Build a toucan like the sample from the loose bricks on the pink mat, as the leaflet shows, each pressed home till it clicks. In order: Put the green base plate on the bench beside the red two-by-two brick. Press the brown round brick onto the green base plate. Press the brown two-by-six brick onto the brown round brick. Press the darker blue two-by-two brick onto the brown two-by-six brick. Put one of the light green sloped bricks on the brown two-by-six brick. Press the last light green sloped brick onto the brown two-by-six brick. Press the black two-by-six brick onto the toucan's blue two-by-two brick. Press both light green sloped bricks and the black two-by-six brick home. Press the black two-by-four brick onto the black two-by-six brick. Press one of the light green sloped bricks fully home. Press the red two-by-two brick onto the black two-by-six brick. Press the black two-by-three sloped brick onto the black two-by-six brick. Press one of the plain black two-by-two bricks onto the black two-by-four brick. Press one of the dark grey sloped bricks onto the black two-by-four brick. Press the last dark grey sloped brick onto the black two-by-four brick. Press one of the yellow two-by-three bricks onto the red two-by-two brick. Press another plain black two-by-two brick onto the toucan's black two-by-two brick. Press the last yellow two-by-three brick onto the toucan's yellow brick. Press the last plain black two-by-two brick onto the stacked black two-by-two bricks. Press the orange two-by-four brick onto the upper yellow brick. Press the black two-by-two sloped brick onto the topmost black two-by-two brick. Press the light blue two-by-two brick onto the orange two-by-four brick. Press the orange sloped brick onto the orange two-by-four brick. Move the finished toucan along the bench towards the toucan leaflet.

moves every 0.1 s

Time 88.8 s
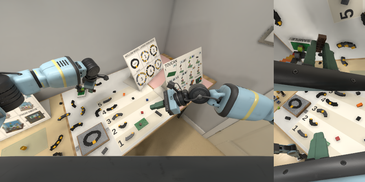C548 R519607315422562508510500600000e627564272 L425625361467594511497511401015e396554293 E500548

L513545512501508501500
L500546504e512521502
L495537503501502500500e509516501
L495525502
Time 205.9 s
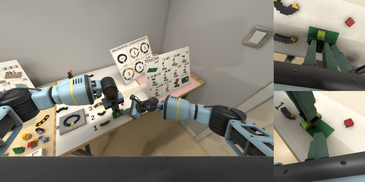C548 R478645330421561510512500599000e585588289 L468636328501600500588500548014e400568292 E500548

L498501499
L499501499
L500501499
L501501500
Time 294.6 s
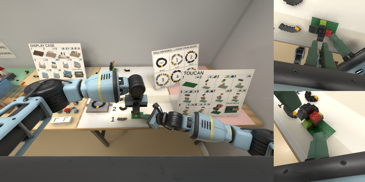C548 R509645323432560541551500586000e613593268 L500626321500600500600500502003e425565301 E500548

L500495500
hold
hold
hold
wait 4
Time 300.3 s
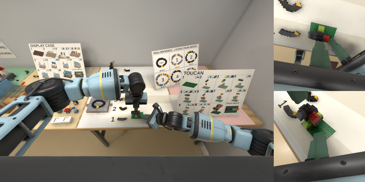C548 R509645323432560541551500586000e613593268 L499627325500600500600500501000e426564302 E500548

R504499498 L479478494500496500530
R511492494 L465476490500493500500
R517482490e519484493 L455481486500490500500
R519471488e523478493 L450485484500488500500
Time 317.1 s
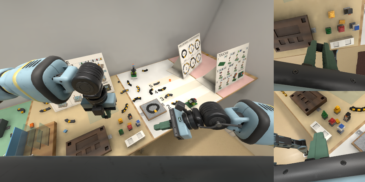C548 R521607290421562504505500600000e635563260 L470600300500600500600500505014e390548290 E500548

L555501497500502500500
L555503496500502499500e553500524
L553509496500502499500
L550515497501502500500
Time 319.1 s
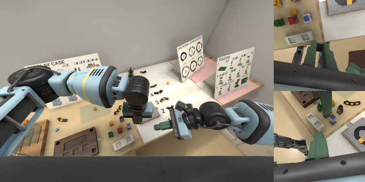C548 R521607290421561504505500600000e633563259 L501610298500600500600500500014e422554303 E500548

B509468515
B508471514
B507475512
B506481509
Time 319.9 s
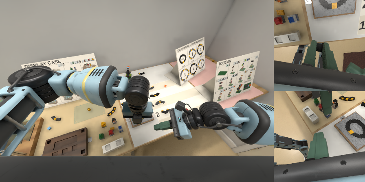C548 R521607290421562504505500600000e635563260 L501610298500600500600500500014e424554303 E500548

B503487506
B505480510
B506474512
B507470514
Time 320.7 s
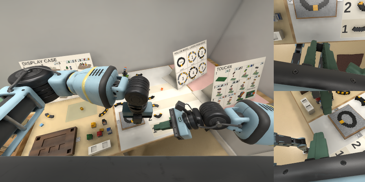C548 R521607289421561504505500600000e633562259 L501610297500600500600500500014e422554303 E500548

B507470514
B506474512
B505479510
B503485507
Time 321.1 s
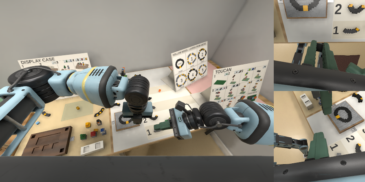C548 R521607289421561504505500600000e634562259 L501610297500600500600500500014e423554303 E500548

B502492504
B501497502
B501495503
B502488505
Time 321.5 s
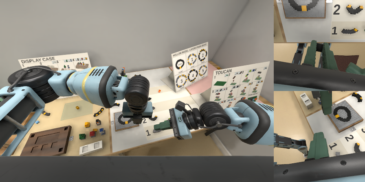C548 R521607290421562504505500600000e636563260 L502610298501600500600499500014e425554303 E500548

B504481509
B506475512
B507470514
B507467515
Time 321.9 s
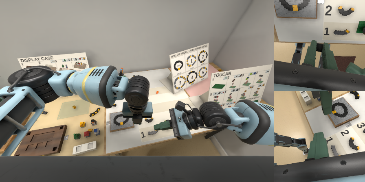C548 R521607289421562504505500600000e634562259 L501610297500600500600500500014e423554303 E500548

B507466516
B507466516
B507467515
B507470514
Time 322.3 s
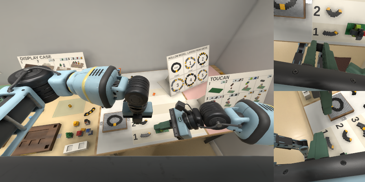C548 R521607290421561504505500600000e633563259 L501610297500600500600500500014e422554303 E500548

B506474513
B505479510
B503485507
B502492504
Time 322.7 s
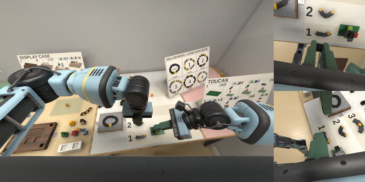C548 R521607289421561504505500600000e634562260 L501610297500600500600500500014e423554303 E500548

B501497502
B501495503
B501489505
B503481508
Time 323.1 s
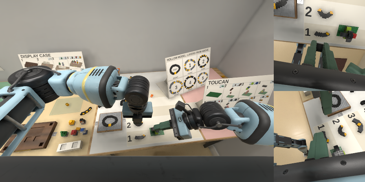C548 R521607289421562504505500600000e635563260 L502610298501600500600499500014e424554303 E500548

B504475511
B505470514
B505468515
B505466515
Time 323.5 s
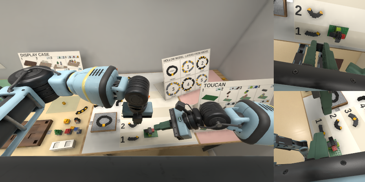C548 R521607289421562504505500600000e633562259 L501610297500600500600500500014e423554303 E500548

B506466515
B506466515
B505469515
B504472513
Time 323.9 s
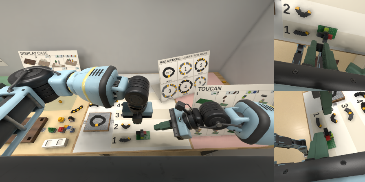C548 R521607289421561504505500600000e633562259 L501610297500600500600500500014e422554303 E500548

B504477511
B503483508
B502490505
B500496502
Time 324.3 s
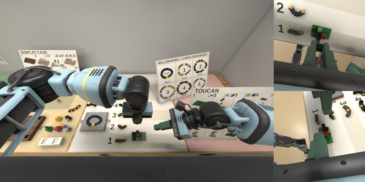C548 R521607289421561504505500600000e634562260 L501610297500600500600500500014e423554303 E500548

hold
hold
hold
hold
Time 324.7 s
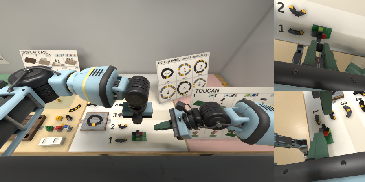C548 R521607289421561504505500600000e635563260 L501610297500600500600500500014e424554303 E500548

R500513500500501500500 L501510501
R499527500500502500500 L500521501
R498539500500503500500 L500530502
R499546501500504500500 L501532503
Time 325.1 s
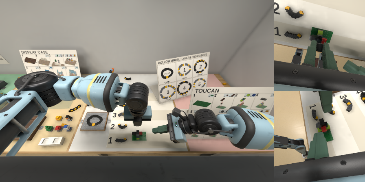C548 R520620290421562507508500600000e634567260 L501619298500600499600500500014e424558302 E500548

R498548501500504500500 L501528502
R496545501500503500500e490521502 L501519502
R492533501e489518506 L500509501
R489520502e489515506
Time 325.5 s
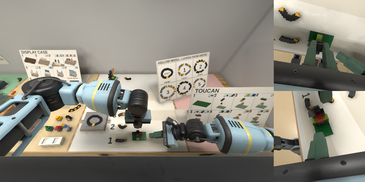C548 R518637290422561509512500599000e629576261 L502626299500600500600500500014e425563301 E500548

R493510501e493509503
R498503501e498502501 L500500500
R500501499e500501500
hold
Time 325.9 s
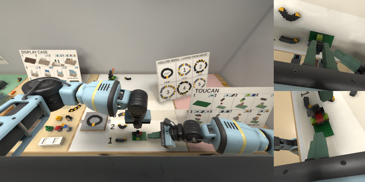C548 R516638290422561509512500599000e628579262 L502627299500600500600500500014e424563301 E500548

R499500500 L500499500
R495507501500501500500
R492513501 L500501500
R492514501500501500500 L501508499
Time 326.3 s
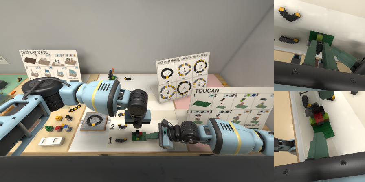C548 R514642291422561510513500599000e626582262 L502627299500600500600500500014e425563301 E500548

R494512501 L502515498500501501500
R496511501 L502517499
R498509500 L501515500
R499506500 L500509500
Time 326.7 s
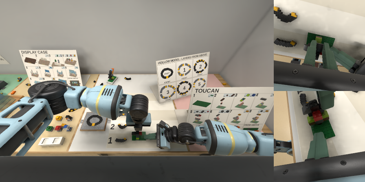C548 R512645291421561511513500599000e624585263 L502634298499600500600501499014e426567301 E500548

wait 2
L500500500
L500499500
L499498500e499495501
L498498500
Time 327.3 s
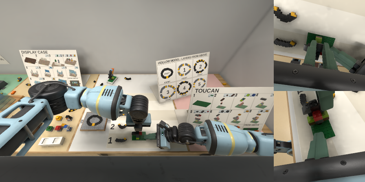C548 R512645291421561511513500599000e624585263 L502633298499600500600501499014e426567301 E500548

hold
hold
L500500500
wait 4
L499500501
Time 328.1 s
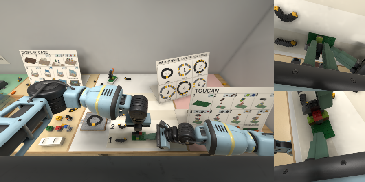C548 R512645291421560511513500599000e624585263 L502633298499600500600501499014e426566301 E500548

hold
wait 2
L499501500
L499502499
L499503499
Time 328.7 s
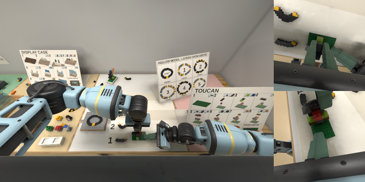C548 R512645291421561511513500599000e624585263 L501634298499600500600501499014e425567301 E500548

L499502499
hold
L499501499500500500500
L500501499
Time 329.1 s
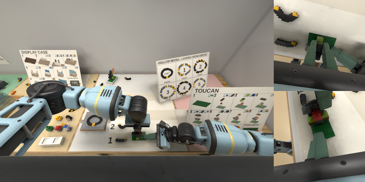C548 R512645291421560510513500599000e624585263 L501634298500600500600500499014e425567301 E500548

hold
L501501500
hold
L502501500
hold
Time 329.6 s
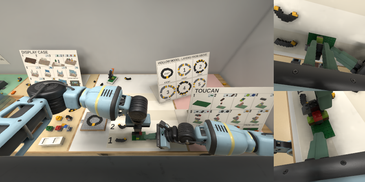C548 R512645291421561511513500599000e624585263 L502634298499600500600501499014e426567301 E500548

L501500500
L500500500
hold
L499501500
hold
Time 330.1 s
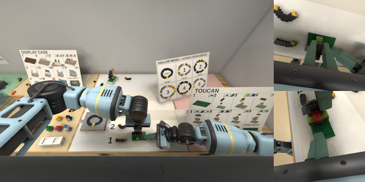C548 R512645291421560511513500599000e624585263 L502634298500600500600500499014e425567301 E500548

L498502500
hold
L499501500
L500501500
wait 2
L500501500499500499500
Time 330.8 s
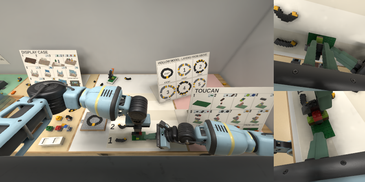C548 R512645291421560511513500599000e624585263 L502634298500600500600500499014e425567301 E500548

L500502500499500498500
L500502499499499498500
hold
L499502499499500499500
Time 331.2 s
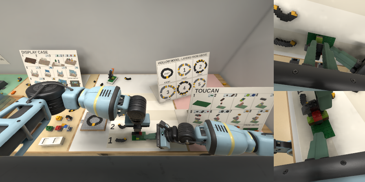C548 R512645291421561510513500599000e624585263 L502634298502600499600498500014e424567301 E500548

hold
hold
hold
L500503499
L499504499499500501500
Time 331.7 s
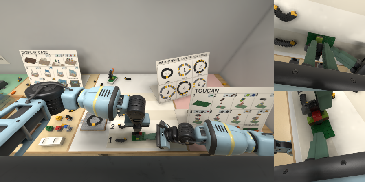C548 R512645291421560510513500599000e624585263 L502634298503600499600497500014e424568300 E500548

L499505499
L499505499
hold
hold
L499506498499500500500
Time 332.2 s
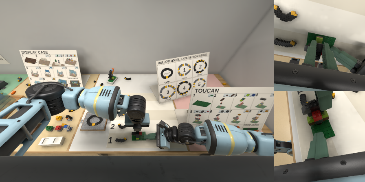C548 R512645291421560511513500599000e624585263 L502634298502600498600498500014e424568300 E500548

L499507498498500500500
hold
L499507498498500500500
hold
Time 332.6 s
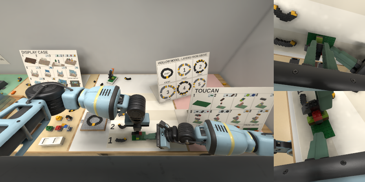C548 R512645291421560511513500599000e624585263 L502634298502600497600498500014e424568300 E500548

hold
L499507497500500500500
L499507497501500500500
L499508497
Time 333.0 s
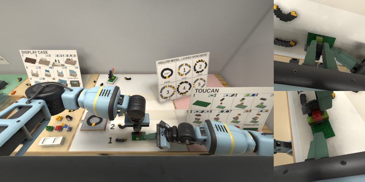C548 R512645291421560511513500599000e624585263 L502634298503600498600497500014e424568300 E500548

L499508497500500500500
hold
hold
L499504498500501502500
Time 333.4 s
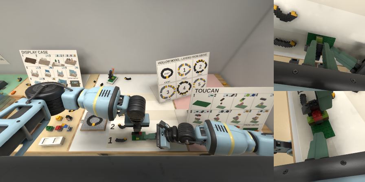C548 R512645291421560511513500599000e624585263 L502634298502600499600498500014e424568300 E500548

L500500499501501503510
L500499500
hold
hold
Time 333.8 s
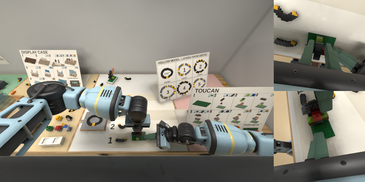C548 R512645291421561511513500599000e624585263 L502634298500600500600500499024e425567301 E500548

L500500501
L500495501
L499488500
L493479501
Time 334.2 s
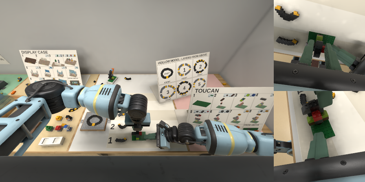C548 R512645291421561510513500599000e624585263 L501630298500600500600500499024e425566301 E500548

L484473503500500500508
L469475504
L455481505e456483492
L447489506e449485486
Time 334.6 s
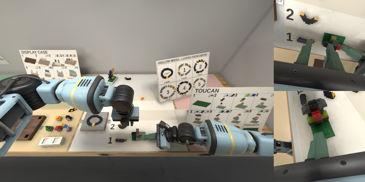C548 R512645291421560510513500599000e624585263 L486620300500600501600500499032e412559299 E500548

L445495506499501501500
L445498506
L445500506
L445500506500501500500
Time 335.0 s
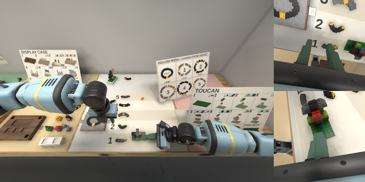C548 R512645291421560510513500599000e624585263 L462619302500600500600500498032e389556289 E500548

L445501506e457491465
L446501507
L446500507
L445500506500501500500
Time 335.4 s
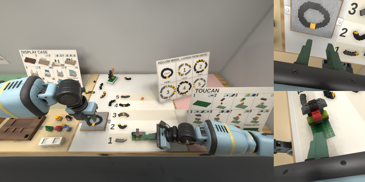C548 R512645291421560510513500599000e624585263 L438619305500600500600500497032e372552272 E500548

L445500506
L445500507
L445501507499501501500
L445502507
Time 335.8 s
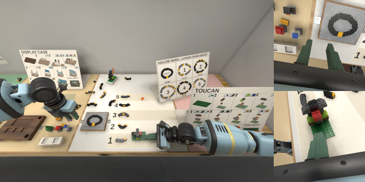C548 R512645291421561510513500599000e624585263 L417619308500600500600500496032e361551256 E500548

L446503506e488493471
L447508506
L450513506500501500500
L464519504
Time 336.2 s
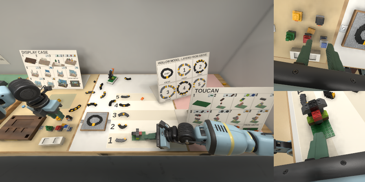C548 R512645291421560510513500599000e624585263 L392624311500600500600500495032e357550245 E500548

L481519503
L493512501
L498504500
hold
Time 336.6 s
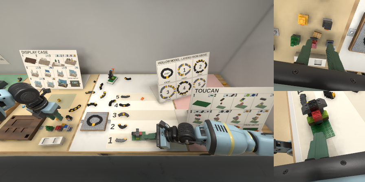C548 R512645291421560510513500599000e623585263 L389628311500600500600500495032e357550244 E500548

hold
L498505501
L495509501500499500500
L495512501
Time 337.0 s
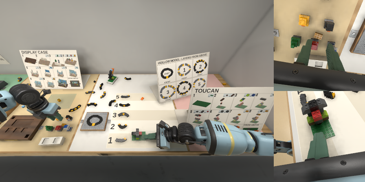C548 R512645291421560510513500599000e624585263 L388630311500600500600500495032e357551244 E500548

L497514501
L499516501
L500516501
L500517500
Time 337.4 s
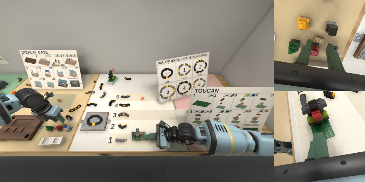C548 R512645291421560510513500599000e624585263 L388637311500600500600500496032e358553246 E500548

L500517500
L500517500
L500517500
L500517501
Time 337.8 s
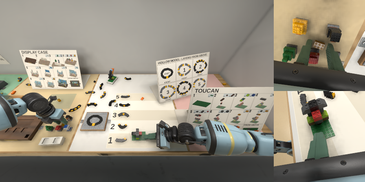C548 R512645291421560510513500599000e624585263 L388643311500600500600500495032e359555248 E500548

L499515500
L499508500
hold
L500500501
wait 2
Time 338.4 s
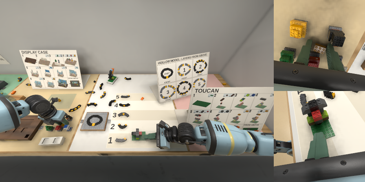C548 R512645291421560510513500599000e624585263 L387647311500600500600500496032e359556249 E500548

hold
L500500500500500500468
hold
hold
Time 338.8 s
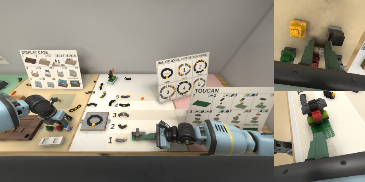C548 R512645291421560511513500599000e623585263 L387647311500600500600500496023e359556249 E500548

hold
L500500500
L500492501
L500483501
L500478501e497490495
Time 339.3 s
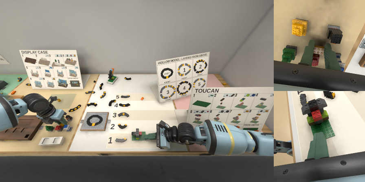C548 R512645291421560510513500599000e624585263 L388643311500600500600500495023e359555248 E500548

L499477501
L500476501500500500500
L503477499
L515483495
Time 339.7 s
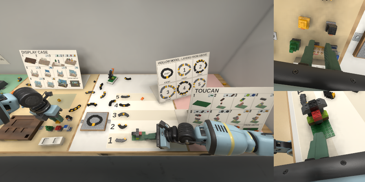C548 R512645291421560510513500599000e624585263 L388633311500600500600500495023e357552245 E500548

L529491489
L541496484
L547498481
L550499480e505502515
